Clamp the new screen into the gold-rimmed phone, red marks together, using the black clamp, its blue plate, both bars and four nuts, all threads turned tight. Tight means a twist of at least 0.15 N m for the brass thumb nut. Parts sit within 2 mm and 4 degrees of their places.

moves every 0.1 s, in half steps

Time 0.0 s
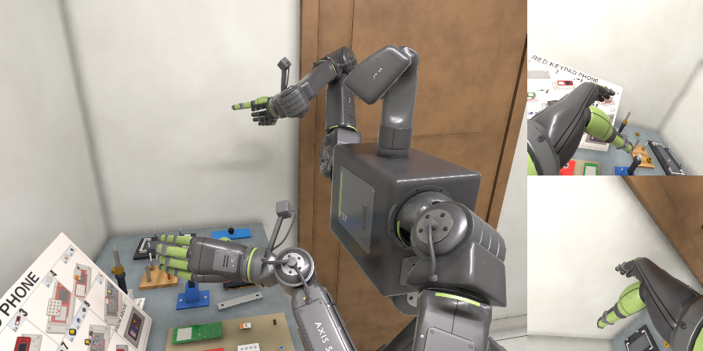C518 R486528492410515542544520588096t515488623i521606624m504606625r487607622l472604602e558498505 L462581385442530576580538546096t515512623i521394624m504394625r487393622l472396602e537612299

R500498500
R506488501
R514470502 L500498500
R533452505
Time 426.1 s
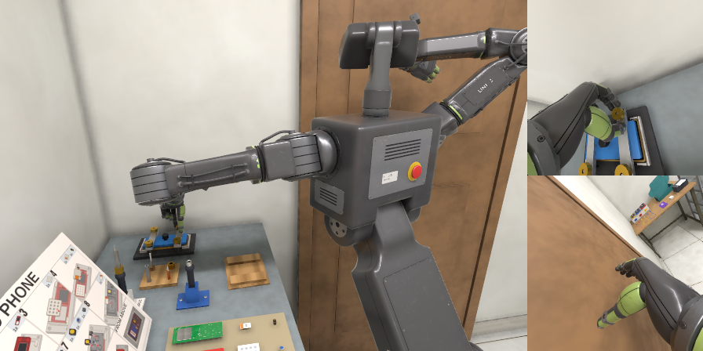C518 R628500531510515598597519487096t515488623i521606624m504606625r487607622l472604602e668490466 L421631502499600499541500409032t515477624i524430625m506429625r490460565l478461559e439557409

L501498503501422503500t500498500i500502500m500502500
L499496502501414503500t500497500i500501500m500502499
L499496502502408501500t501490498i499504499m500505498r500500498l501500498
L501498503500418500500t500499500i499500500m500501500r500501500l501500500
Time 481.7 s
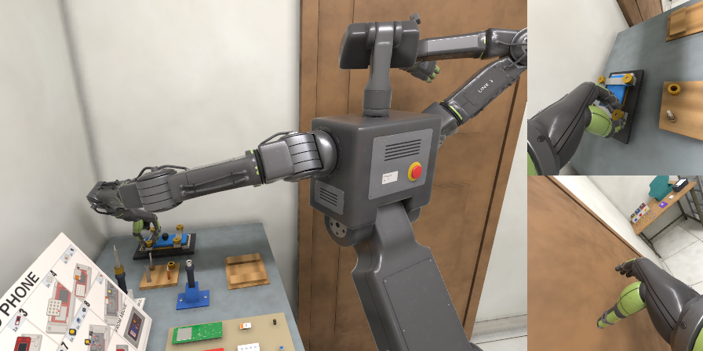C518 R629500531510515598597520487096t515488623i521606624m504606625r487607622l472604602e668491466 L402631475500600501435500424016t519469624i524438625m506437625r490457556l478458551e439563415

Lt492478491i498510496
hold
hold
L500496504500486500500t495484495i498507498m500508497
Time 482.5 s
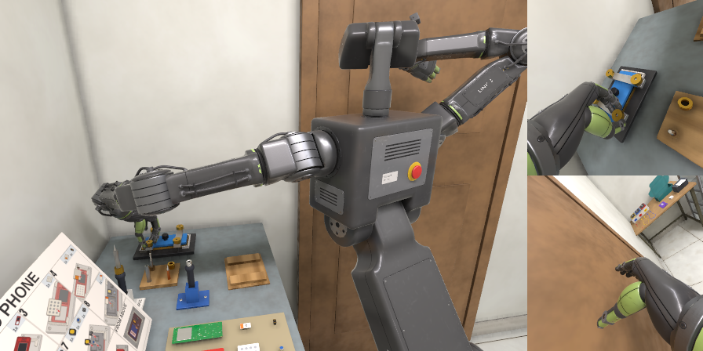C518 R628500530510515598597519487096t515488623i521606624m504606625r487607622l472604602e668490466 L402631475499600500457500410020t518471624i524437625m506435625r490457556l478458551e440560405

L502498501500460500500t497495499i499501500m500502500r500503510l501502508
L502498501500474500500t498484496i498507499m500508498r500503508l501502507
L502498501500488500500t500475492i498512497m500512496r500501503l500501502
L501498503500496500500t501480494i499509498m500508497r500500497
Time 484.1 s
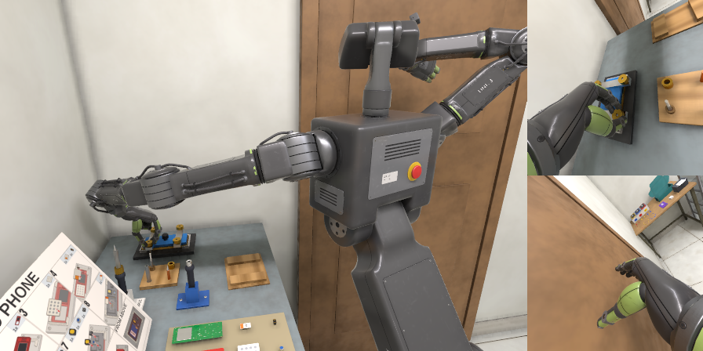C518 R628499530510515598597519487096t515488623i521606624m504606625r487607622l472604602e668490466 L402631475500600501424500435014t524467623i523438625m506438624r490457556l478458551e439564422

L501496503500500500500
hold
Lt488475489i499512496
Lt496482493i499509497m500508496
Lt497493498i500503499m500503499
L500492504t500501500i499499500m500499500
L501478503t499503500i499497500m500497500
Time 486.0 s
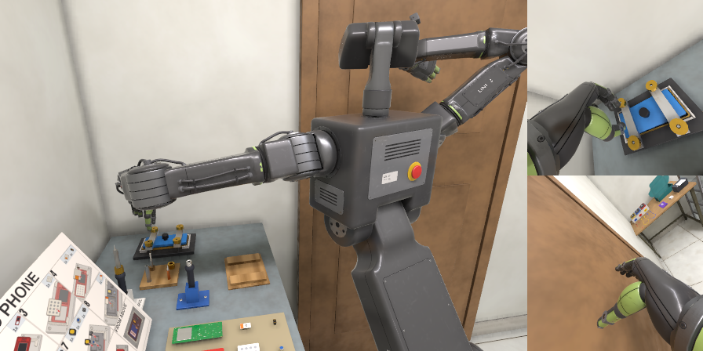C518 R628500530510515598597519487096t515488623i521606624m504606625r487607622l472604602e668490466 L400621489499600499528499404032t515477624i523430625m506430625r490460565l479461559e440556402

L498498528502436501500
L497498530502436501500
L496502531500436500500
L495504531501444503500
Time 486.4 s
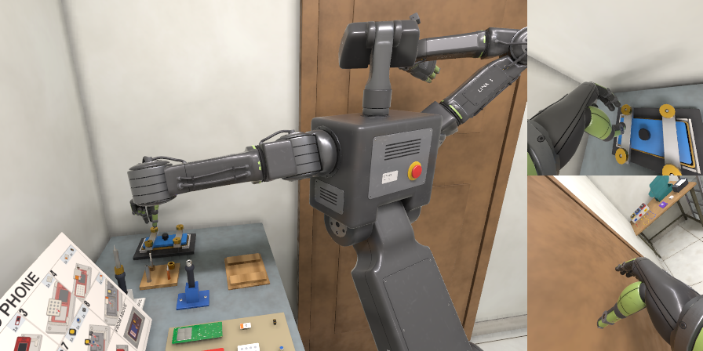C518 R628500530510515598597519487096t515488623i521606624m504606625r487607622l472604602e668490466 L399622495500600500568500427032t515477624i523430625m506430625r490460566l479461559e439556407

L497510525501456503500
L499514515500474500500
L499516506
L502512501
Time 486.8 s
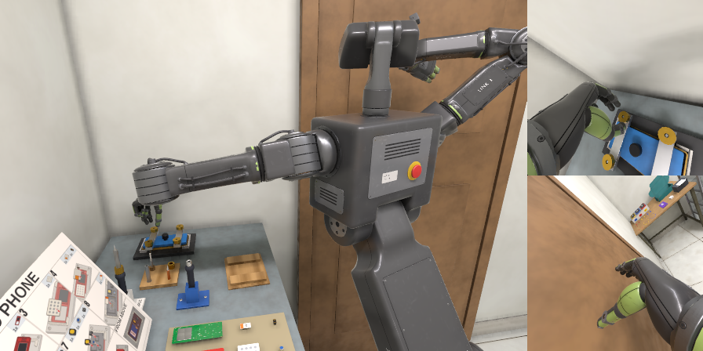C518 R628500531510515598597519487096t515488623i521606624m504606625r487607622l472604602e668490466 L398625499499600500582500443032t515477624i523430625m506430625r490460566l479461559e439558413

hold
L502498501
hold
hold
L500508500t500499500i500501500m500501500
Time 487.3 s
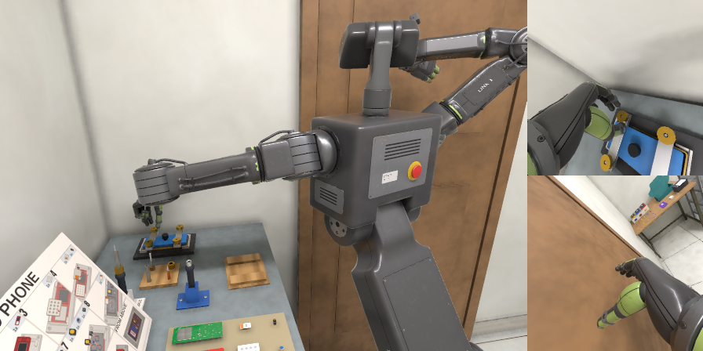C518 R628500531510515598597519487096t515488623i521606624m504606625r487607622l472604602e668490466 L399626499499600500582500443032t515477624i523430625m506430625r490460566l479461559e439559413

L500518500t500496499i500502499m500502499
L500522500t500501500i501500500m500501500
L502516501t500500501i501500500
L502508501
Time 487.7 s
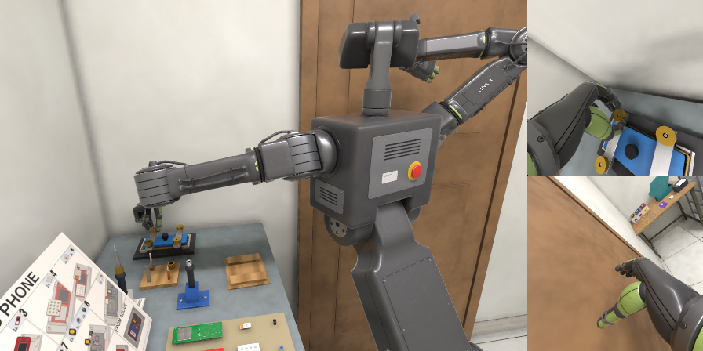C518 R628500531510515598597519487096t515488623i521606624m504606625r487607622l472604602e668490466 L398630499499600500582500443030t515476624i524430625m506431625r490460566l479461559e439560414

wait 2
Li499500500
Lt500493499i499504500m500505500
hold
Li500504500m500505500
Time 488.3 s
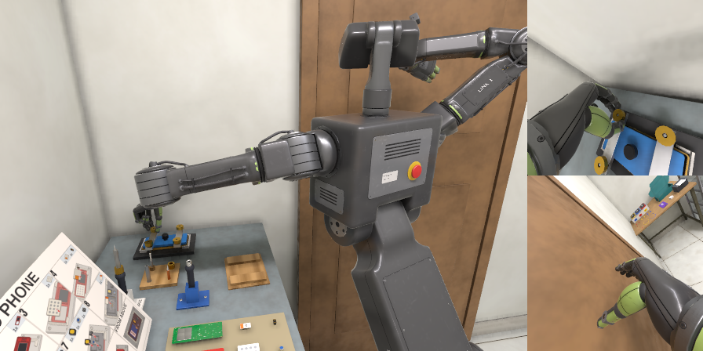C518 R628500531510515598597519487096t515488623i521606624m504606625r487607622l472604602e668490466 L398630499499600500582500443023t515472625i523434625m506435626r490460566l479461559e439560414

Lt500501500i500504500m500505500
Lt500501500i500504500
Lt500499500i501500500m500501499
Lt501488497i500503499m500504498r500500499l500500499
Lt502478493i499507497m500508496r500500497l500500497
Lt502473490i498511496m500511495l501500497
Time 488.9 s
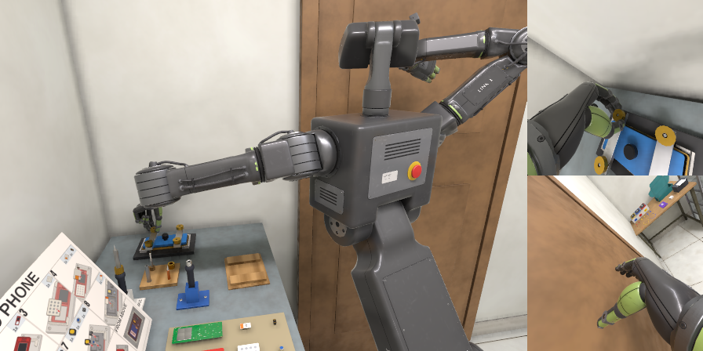C518 R628500531510515598597519487096t515488623i521606624m504606625r487607622l472604602e668490466 L398630499499600500582500443019t515471624i524436625m506438625r490460565l478461559e439560414

Lt502475491m500512495r500500497
L502496501500502500500i498511497r500500497l501499498
L502496501500514500500m499512495l500500498
L502496501500530500500r500500497l500500498
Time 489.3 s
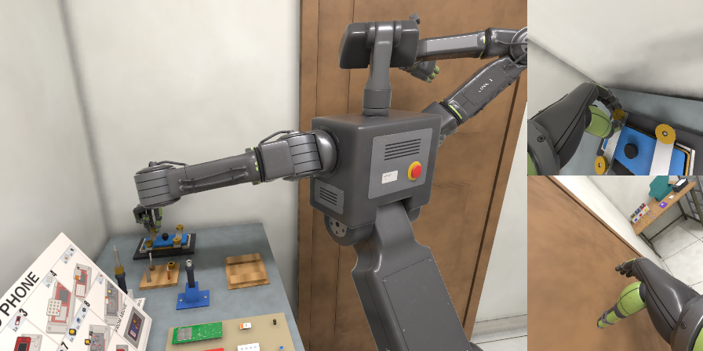C518 R628500531510515598597519487096t515488623i521606624m504606625r487607622l472604602e668490466 L398630499499600500580500439017t516470624i524437625m506438625r490460561l479460555e439560414

L502498501500548500500l500500498
L502498501500558500500i498512496r500499497l500499498
L504498502500554500500
L504496502500542500500t496476491l500499498
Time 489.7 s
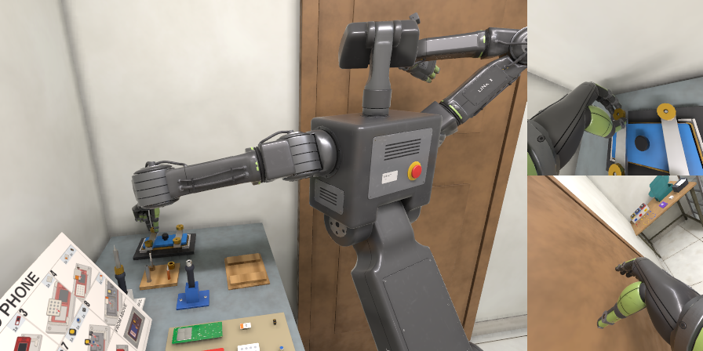C518 R628499530510515598597519487096t515488623i521606624m504606625r487607622l472604602e668490466 L398631499499600500552500415016t522469624i523436625m505441625r490459558l479460553e439559412

L505496503500524500500t493477491i498514495m500508496r500499499
hold
Lt491477491r499499499l500499499
hold
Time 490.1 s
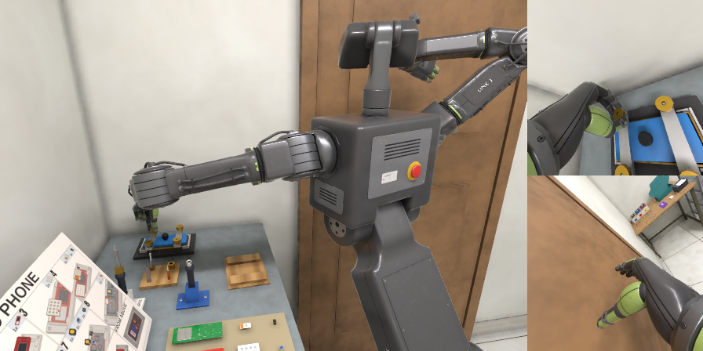C518 R628500531510515598597519487096t515488623i521606624m504606625r487607622l472604602e668490466 L398631499499600500544500410016t522469624i523435625m505441624r490458556l478458551e439560412

Lt489477491i499515495r500499499
hold
L505496504500506500500
L506496505500524500500t500479492e498498508
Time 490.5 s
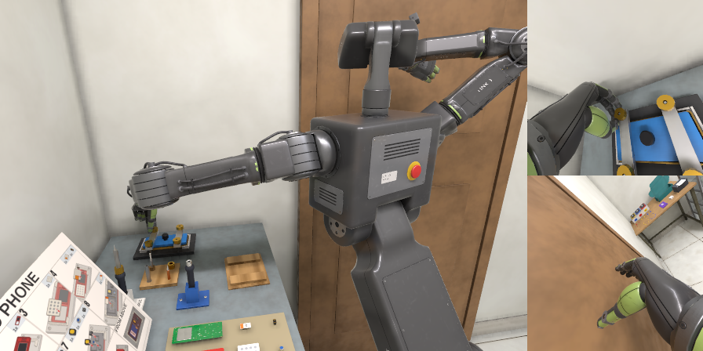C518 R628500531510515598597519487096t515488623i521606624m504606625r487607622l472604602e668490466 L397630499499600500541501409005t505461620i524436625m505444623r490457556l478458551e439560412

L509496504500542500500t508483495i497517495m501507498
L512498503500534500500t512487496i498513496m500506497
Lt511493499i498511497m500505499
Lt510496500i498509497m500503499
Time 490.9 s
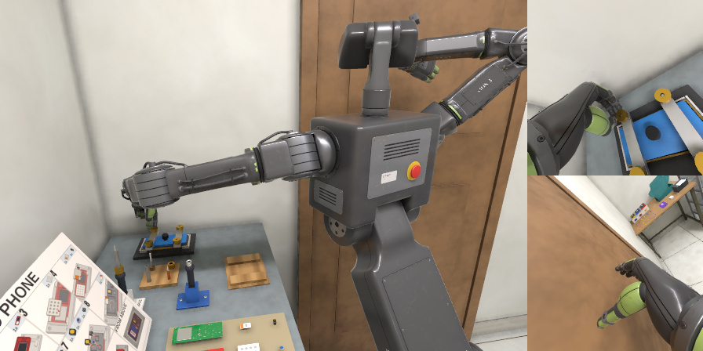C518 R628500531510515598597519487096t515488623i521606624m504606625r487607622l472604602e668491466 L397630500498600501524502403000t506455619i524439625m506445624r490457556l478458551e439560413

Lt509500502i499507499m500502500
Lt509502503i499506499m500502500
Lt509504503i499505499m500501500
Lt509505503i499504499r499500501l500500501
L513506495t508508503i500501499m500498500r500501502
Lt507514503i500496499m500492500r500502506l501502505
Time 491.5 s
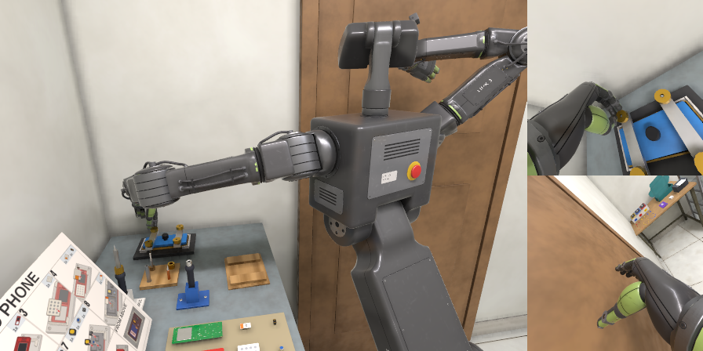C518 R628500531510515598597519487096t515488623i521606624m504606625r487607622l472604602e668490466 L397629500498600501523502403001t506456620i524438625m506443625r490458557l478458552e439560413

Lt507518504i500493500m500488501r500501505l501502505
Lt507519504i500493500m500490500r500501507l501502506
L509508495t509519504m500494500
Lt511517503r500501503
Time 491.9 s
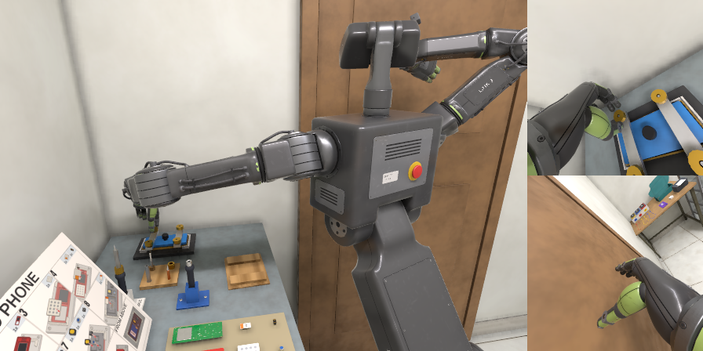C518 R629500530510515598597520487096t515488623i521606624m504606625r487607622l472604602e668490466 L398630499498600500523501403030t513476624i524431625m506431625r490460565l479461558e439560413

Lt508510501l500500502
Lt501499500r500500501l500500501
Lt498495500
Lt497495500
